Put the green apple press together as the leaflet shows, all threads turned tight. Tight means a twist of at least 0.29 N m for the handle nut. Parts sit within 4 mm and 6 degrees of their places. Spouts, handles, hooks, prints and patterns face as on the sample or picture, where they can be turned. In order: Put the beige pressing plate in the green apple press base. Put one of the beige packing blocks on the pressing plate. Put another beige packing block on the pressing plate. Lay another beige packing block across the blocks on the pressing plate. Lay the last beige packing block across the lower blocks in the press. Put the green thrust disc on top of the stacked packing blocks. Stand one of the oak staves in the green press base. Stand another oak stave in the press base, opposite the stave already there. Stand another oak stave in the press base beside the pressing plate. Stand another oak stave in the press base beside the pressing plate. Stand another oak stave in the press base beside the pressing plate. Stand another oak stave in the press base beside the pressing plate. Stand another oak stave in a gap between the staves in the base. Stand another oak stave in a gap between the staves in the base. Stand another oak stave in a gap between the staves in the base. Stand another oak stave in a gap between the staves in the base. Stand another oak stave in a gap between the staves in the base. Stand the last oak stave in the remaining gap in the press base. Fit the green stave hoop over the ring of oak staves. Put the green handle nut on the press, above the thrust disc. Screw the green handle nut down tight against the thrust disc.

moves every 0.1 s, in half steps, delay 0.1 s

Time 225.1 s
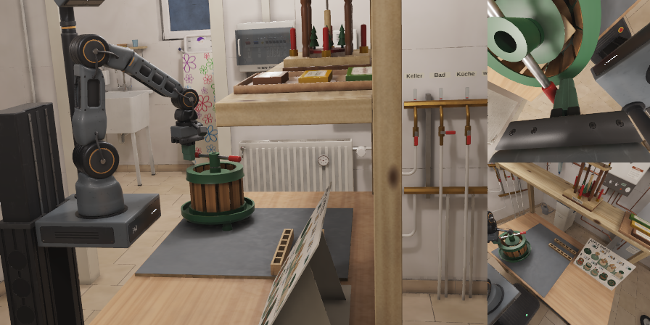C513 R450617755500600500428500431000e389525715

R595502554502504499500
R605502529500504500500
R608502499500504500500
R607502472502504499500
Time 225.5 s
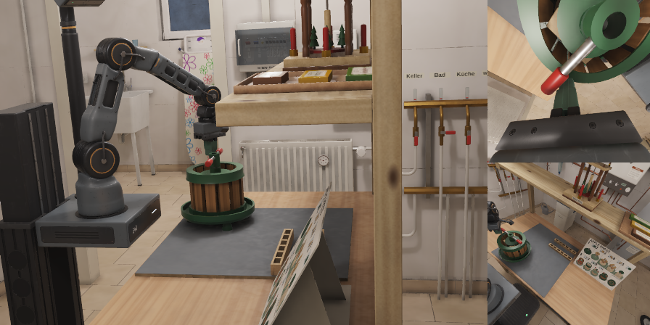C513 R468617767500600499426499433000e406529726

R595500444502504499500
R577500423500504500500
R555500407499504498500
R528500397499504498500
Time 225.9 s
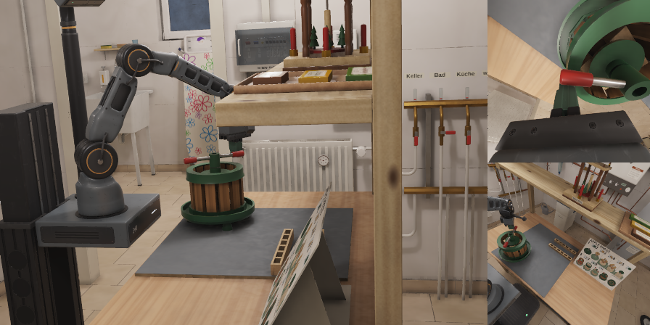C513 R488617757499600500424499435000e418534726

R499500392500504500500
R474500395500506500500
R447500408
R423500425499504498500
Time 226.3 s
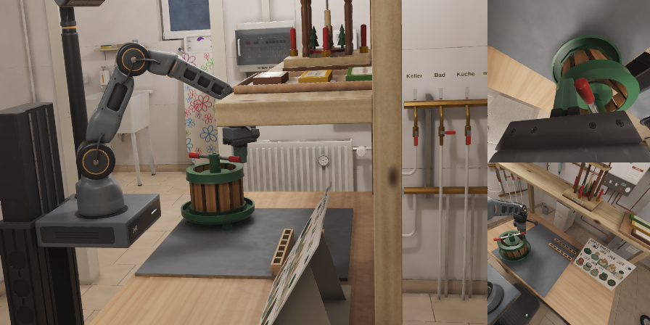C513 R490618735500600500421500438000e416531718

R406500448500504500500
R397500470498504501500
R394500499498504501500
R397500527500504500500
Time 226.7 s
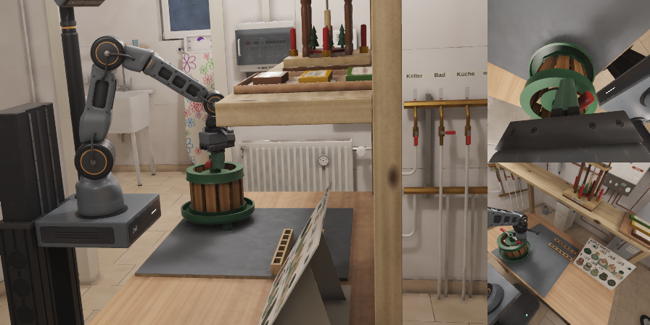C513 R471618723500600500420500441000e399526713

R406500554501504502500
R422500574501504502500
R448500583499504503500
R471500586500504500500
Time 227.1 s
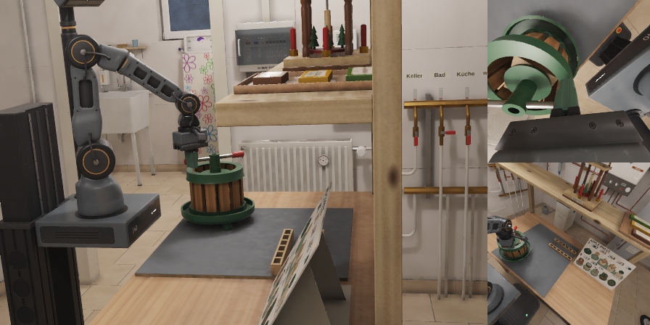C513 R451618732500600500418500443000e382524711

R491500577
R503500564501502502500
R511498551501502502500
R513492538
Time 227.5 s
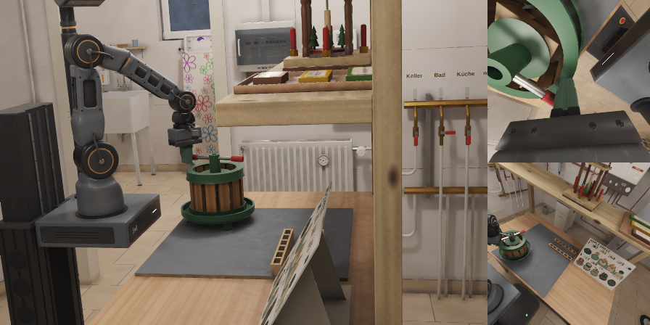C513 R447618748500600499417500445000e385524712

R510470516
R509452497
R524456485
R544472481500502500540
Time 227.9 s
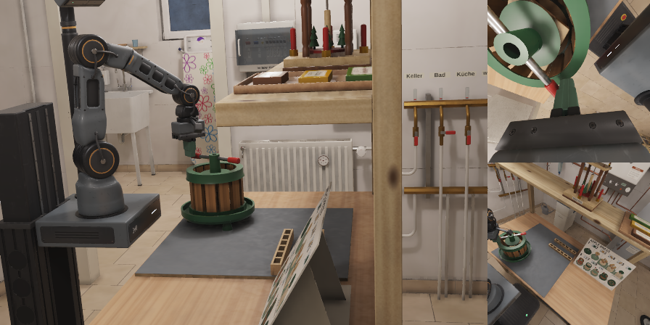C513 R450612752500600500416500445000e386524713

R570488476500500500540
R585496471500500500540
R572500475500500500540
R547502484500500500540
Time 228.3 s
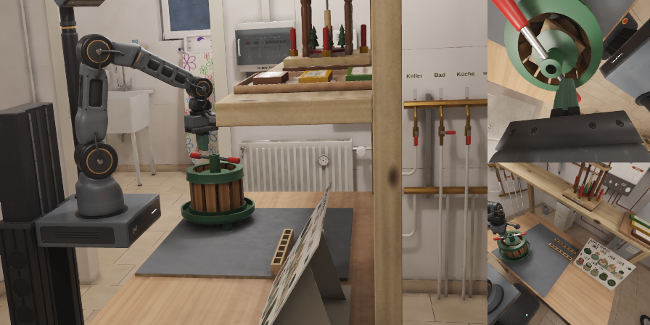C513 R463608747500600500416500445001e393525716

R523500492499500498540
R508500497499500498533
hold
hold
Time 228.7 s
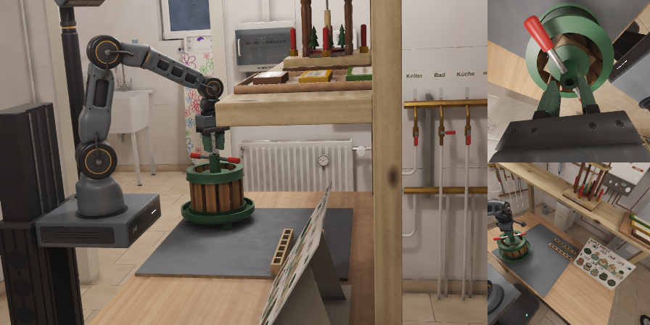C513 R470608745500600500416500446033e397526717

hold
hold
R499510498
R497524497501498502500
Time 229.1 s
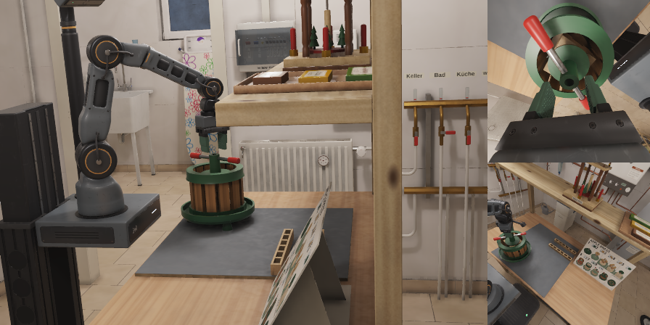C513 R469609745500600500416500446052e397526717

R499536498
R500540500
R500536500
R497530499
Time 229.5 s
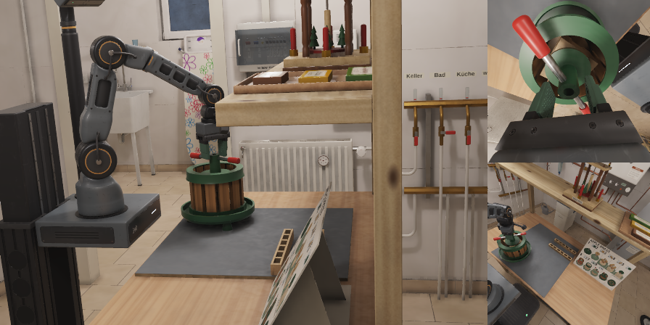C513 R469615745499600500417500445052e400526718

R499516498
hold
R500500500
R500500500500500500471
hold
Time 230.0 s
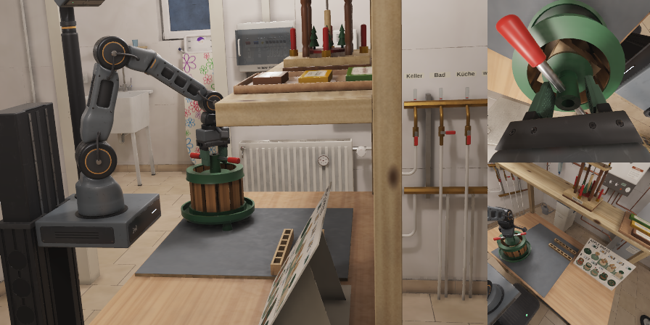C513 R469619745499600500417500445052e402527718

hold
hold
hold
hold
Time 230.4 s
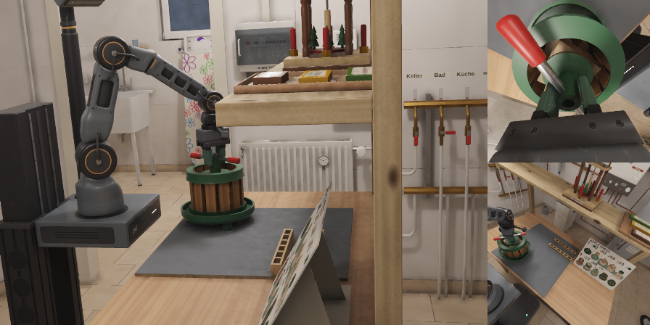C513 R469619745500600500417500445033e402527718

hold
hold
R497500499500504500500
R497500499498530501500
R499500498498560501500
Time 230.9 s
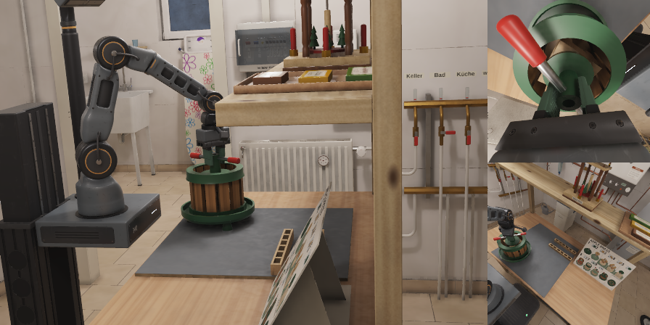C513 R469619745500600501415500448032e402527718

R499500498498580501500
R499500498498592501500
R499500498498596501500
R499500498499598503500
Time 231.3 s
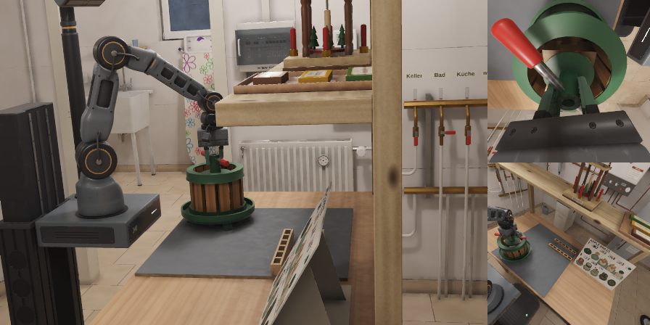C513 R469619745500600501400500505031e402527718

R499500496499590503500
R497500497499574503500
R497500497499546503500
hold
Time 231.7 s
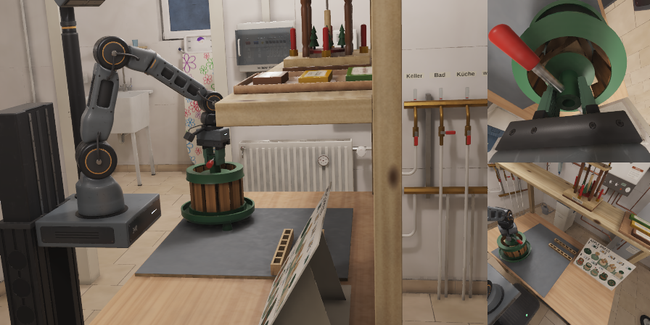C513 R469619745500600500418500558032e402527718

hold
hold
R497500499501510502528
hold
hold
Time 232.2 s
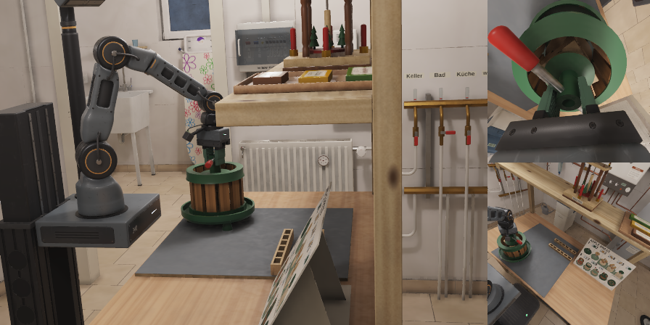C513 R469620745500600500420500560034e402527718

hold
hold
hold
R500490500
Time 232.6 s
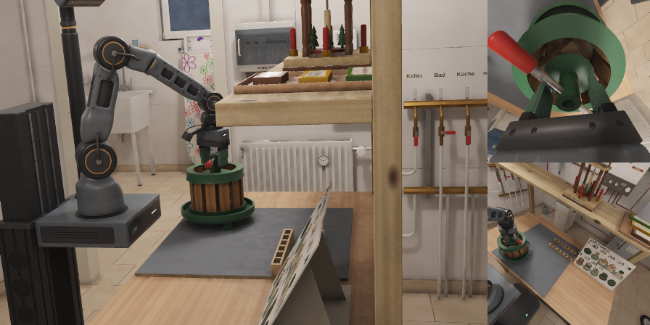C513 R469620745500600500422499562060e402527718

R500474500
R499452496
R497430491
R490424472
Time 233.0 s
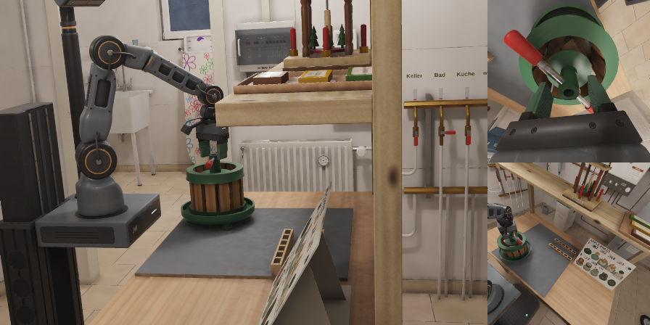C513 R469612744500600501422499563060e399526717

R477438445
R466452421
R460460408
R458464404
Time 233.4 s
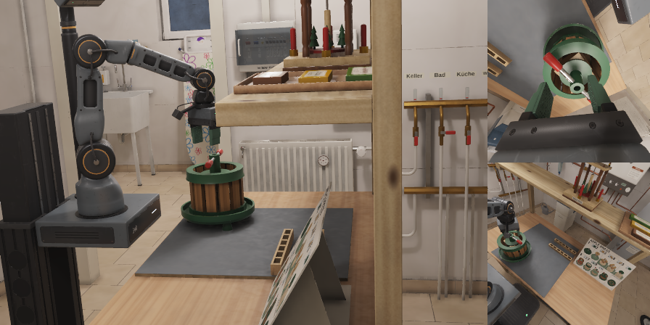C513 R464600731500600501422499563060e388524713

R458466404
R464472419
R473480441
R486488465
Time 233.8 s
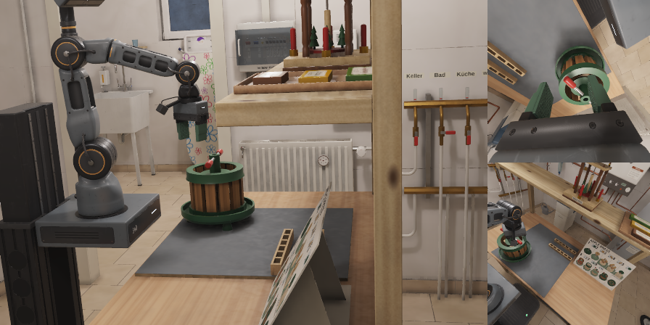C513 R456593713500600501422499563060e375525711

hold
hold
hold
hold
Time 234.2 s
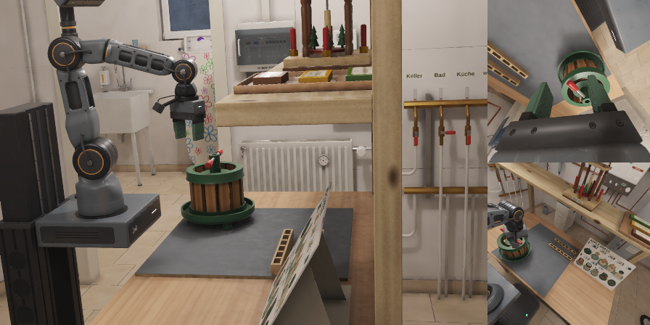C513 R455592710500600501422499563060e372525712

hold
hold
hold
hold
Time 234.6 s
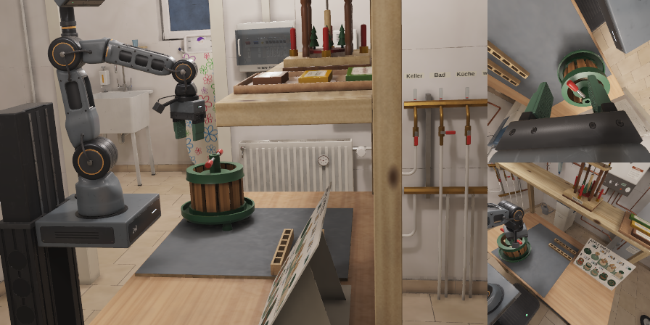C513 R455592710500600500422499563060e373525712

hold
hold
hold
hold
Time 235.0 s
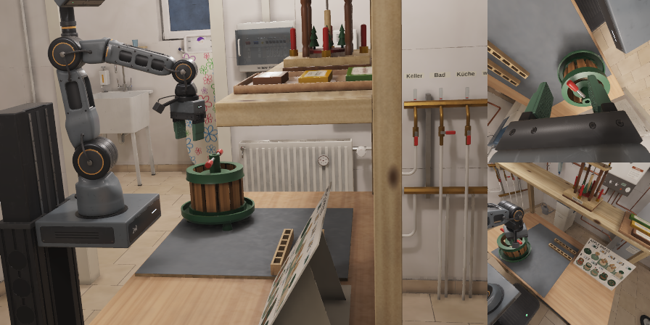C513 R455592710500600500422499563060e373525712

done
